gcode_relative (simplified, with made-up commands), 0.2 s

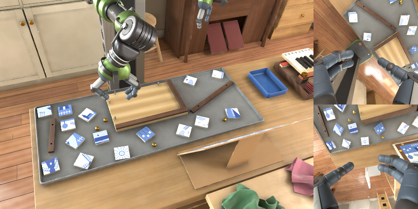R 686 -222 1093, 0 1 -100, 13 99 1, 50, tips 0 -34 131, 12 33 133, -12 33 133. L 371 233 1094, 0 1 -100, 73 -68 -1, 50, tips 0 34 131, 12 -33 132, -12 -33 132. Base. Camera 1275 -333 1704, -63 26 -73, 35 94 4

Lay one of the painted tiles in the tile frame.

T1 G91 G1 X0.5 Y0.1 Z-0.4 A0.0 B0.0 C0.0 S50.6
T2 G91 G1 X-0.2 Y0.0 Z-0.7
